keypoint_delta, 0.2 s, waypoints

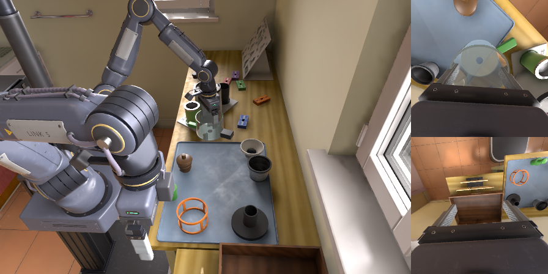R -111 431 282, 0 100 0, 7 0 100, 110. L -16 725 964, 0 100 -1, -43 1 90, 95. Base. Camera 909, -3 65 76, 100 5 0

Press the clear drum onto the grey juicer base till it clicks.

R500500500500499501500500501 L499481535479499495521499504 B500500500
